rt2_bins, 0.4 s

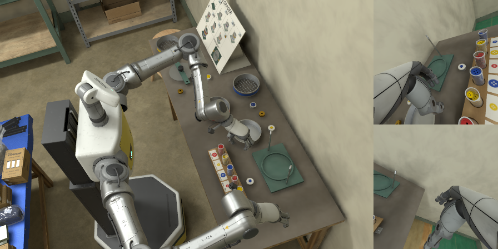R 622 -450 302, 0 0 -100, 100 0 0, 104, tips 9 -10 133, 25 112 135, 7 113 135, -11 113 131. L 612 -9 106, 1 0 -100, -88 48 -1, 48, tips 13 -19 134, 26 -82 135, 7 -83 135, -11 -44 71. Base. Camera 428 -920 1597, -2 58 -81, 99 -10 -10

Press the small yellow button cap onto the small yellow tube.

0 128 128 128 128 128 128 0 128 128 128 128 128 128 128 128 128 128 128 128 172 199 118 127 129 105 137 128 128 128 128 128 128 128 128 128 128 128 128 128 128 128
